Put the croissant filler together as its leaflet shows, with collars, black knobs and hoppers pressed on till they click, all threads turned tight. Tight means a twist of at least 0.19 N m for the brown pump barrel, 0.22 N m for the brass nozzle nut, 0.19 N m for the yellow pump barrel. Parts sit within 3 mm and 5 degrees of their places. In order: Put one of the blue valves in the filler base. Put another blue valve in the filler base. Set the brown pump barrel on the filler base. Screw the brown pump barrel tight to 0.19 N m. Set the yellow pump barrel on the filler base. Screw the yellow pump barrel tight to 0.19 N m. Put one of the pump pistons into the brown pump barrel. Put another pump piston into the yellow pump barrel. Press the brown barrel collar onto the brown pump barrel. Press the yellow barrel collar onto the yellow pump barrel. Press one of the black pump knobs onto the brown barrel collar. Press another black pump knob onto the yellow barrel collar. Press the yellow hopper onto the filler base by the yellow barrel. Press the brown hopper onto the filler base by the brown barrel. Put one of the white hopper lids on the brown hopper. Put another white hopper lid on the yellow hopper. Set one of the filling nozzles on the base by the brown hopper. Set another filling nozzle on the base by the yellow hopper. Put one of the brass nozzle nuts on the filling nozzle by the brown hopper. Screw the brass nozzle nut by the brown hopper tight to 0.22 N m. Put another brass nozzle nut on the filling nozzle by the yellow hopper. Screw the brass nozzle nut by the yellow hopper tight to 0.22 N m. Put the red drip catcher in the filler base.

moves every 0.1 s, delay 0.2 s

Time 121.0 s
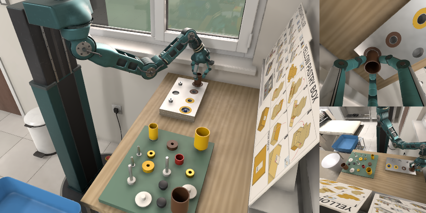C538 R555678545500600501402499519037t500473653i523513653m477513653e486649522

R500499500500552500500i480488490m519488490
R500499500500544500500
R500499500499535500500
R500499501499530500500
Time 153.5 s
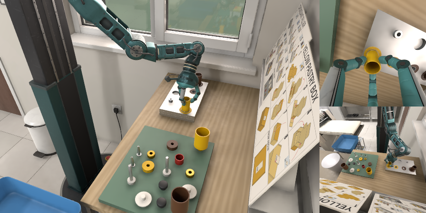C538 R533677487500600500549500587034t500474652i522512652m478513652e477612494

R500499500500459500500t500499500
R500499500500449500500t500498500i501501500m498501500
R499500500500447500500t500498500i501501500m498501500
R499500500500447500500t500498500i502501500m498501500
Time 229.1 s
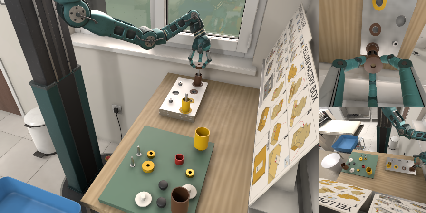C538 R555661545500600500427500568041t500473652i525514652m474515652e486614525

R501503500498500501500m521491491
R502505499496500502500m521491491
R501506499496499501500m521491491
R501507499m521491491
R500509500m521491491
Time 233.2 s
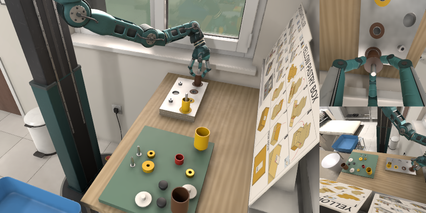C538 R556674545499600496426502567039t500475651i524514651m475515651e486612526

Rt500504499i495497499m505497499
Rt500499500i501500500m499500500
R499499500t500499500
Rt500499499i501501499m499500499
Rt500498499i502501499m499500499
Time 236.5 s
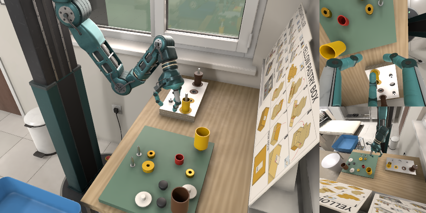C538 R510656447500600499464500593058t500463652i532519652m467519653e461647475

R477502448500517500500
R477506448500517500500
R478514450500516500500
R479522453499515500500
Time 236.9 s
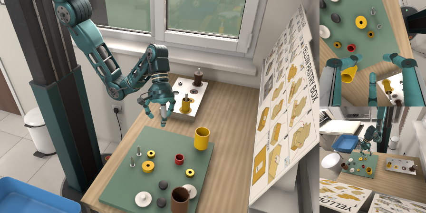C538 R501656428500600499484501599058t500463652i532519652m467519653e458646467

R482533461499512500500
R486543470499510500500
R491549481500507500500
R496549489500504499500
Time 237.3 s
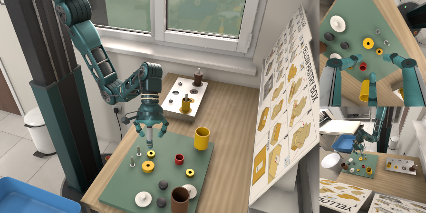C538 R491667407499600500507500600058t500463652i532519652m467519653e451647461

R499541496
R499529499
R500516500
hold
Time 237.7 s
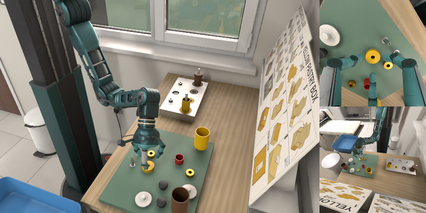C538 R490684403500600501512499599058t500463652i532519652m467519653e447649463

hold
hold
R501503501
R501506501
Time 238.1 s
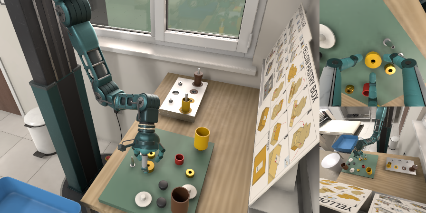C538 R490688403500600500512500599058t500463652i532519652m467519653e446650464

R500509501
R500511501
R500509500
R500506500
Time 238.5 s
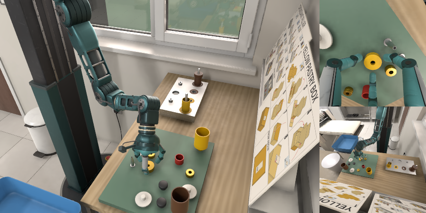C538 R490692403500600500512500599058t500463652i532519652m467519653e445650464

R500503500
hold
hold
Rt500502500i498499500m503498499
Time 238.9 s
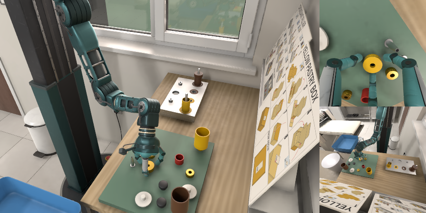C538 R490693403500600500512500599058t500463652i532519652m467519653e445651465

Rt500504500i496498500m505497499
Ri496498500m505497500
Rt500504500i496498500m504498500
Rt500504500i496498500m504498500
Rt500504500i496498500m504498500
Rt500504500i496498500m504498500
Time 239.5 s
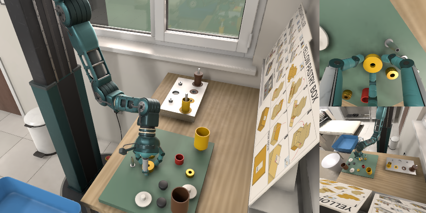C538 R490693403500600500512500599048t500467652i528516652m472516652e445651465

R500499500t500502500i496498499m503498499
R500493500t500508497i488493495m511494495
R501486502t500514494i481489491m519489491
R505478510500498500500t500516493i479488490m520488490
R511472521500495500500t500515494i480489491m519489491
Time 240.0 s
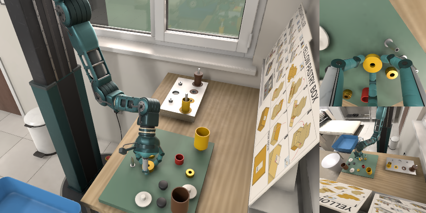C538 R490691403500600500512500599042t500470652i526515652m475514652e446650464

R516471532500492500500
R520474540500490501500
R522479545500489501500
R524482547501489500500
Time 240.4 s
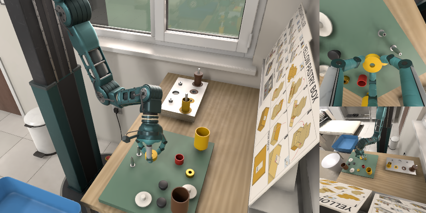C538 R495680413500600500504500600041t500471652i525514652m476514652e448650468

R524484547501489500500
R524484547501488500500
R524485548501488500500
R524485548501488500500
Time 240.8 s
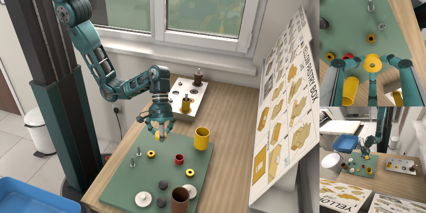C538 R505673432500600499488501599041t500471652i525514652m476514652e453650474

R524485547501489500500
R524485547501489500500
R524486547500489500500
R524486547500488500500
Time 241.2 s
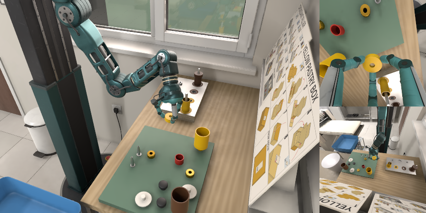C538 R515666452500600500471500596041t500471652i525514652m476514652e459648481

R524486548501488500500
R523487547501489500500
R522490545501489500500
R520494540500490500500
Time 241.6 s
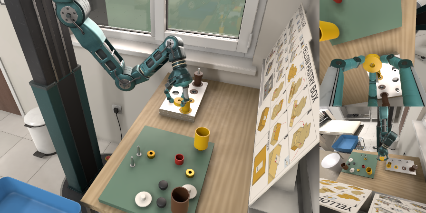C538 R525661472500600500455500590041t500471652i525514652m476514652e467644489

R514501527500493499500
R507507514
R502507505501499500500
hold
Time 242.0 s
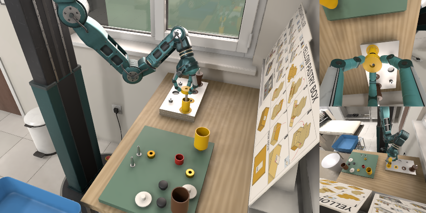C538 R532659486500600499445500584041t500471652i525514652m476514652e471641494

hold
hold
R500502500501500497500
R499504500501500495500
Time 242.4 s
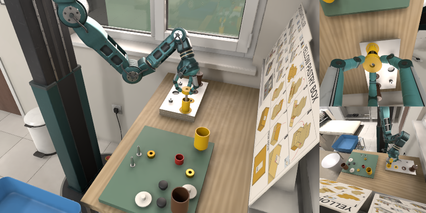C538 R533661487499600500445500583041t500471652i525514652m476514652e470641494

R499506499
R499507499
R500510499i482488491
R500512500i482488491
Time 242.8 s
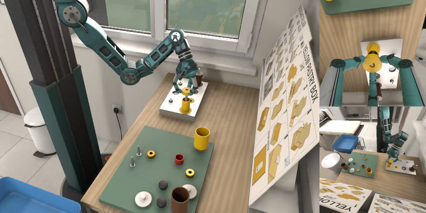C538 R533662487504600501445502583041t500471652i525514652m476514652e468643494

R500513500i482488491
R500512500i482488491
R500511500i482488491
R500510500i482488491
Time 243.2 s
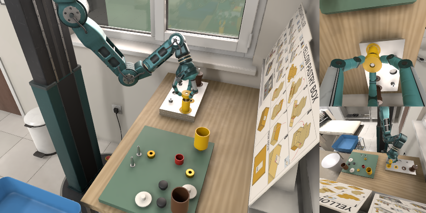C538 R533667487504600501445501583040t500471652i525514652m476514652e465645493

R501508500i482488491
R501506500i482488491
R500504500i482488491
R500504500i482488491
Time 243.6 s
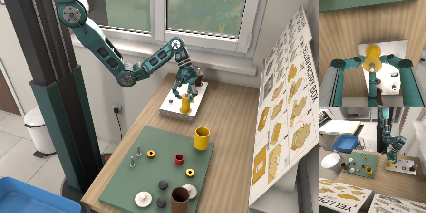C538 R533671487504600501445501583040t500471652i525514652m476514652e464646493

R500505500i482488492m518489492
R500505499i482488492m517489492
Ri482488492m517489492
Ri482487492m517489492
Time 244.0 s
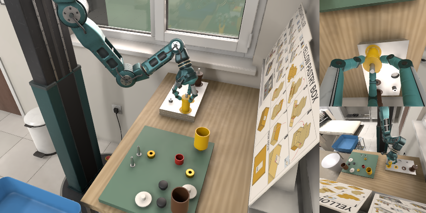C538 R533673487504600501445501583040t500471652i525514652m476514651e463646493

Ri482487491m518489491
Ri482487491
R500501499t500519492i477485488m522486488
R500502500t500529485i465478476m534479477
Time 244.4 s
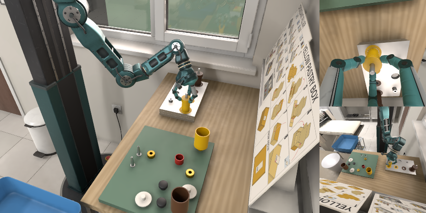C538 R533673487504600501445501583040t500471652i525514652m476514651e463646493

R500504500t500534481i460475470m539477471
R499507499i461475470m539477471
R498510499i461475470m538477471
R498514499i461475470m538477471
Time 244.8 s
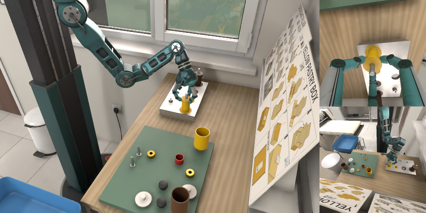C538 R533674487504600501445502583039t500472651i524514651m477513651e463646493

R498517499500500501500i461476471m538477471
R497519499
R497522499
hold
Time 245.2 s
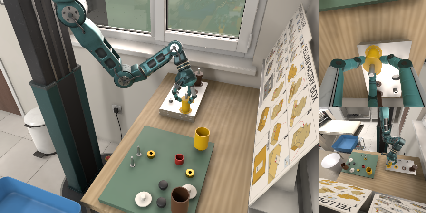C538 R533675487507600500445504583039t500472650i524514651m477513651e461647493

R497522499
R498519499
R498514499
R499509499
R500505499
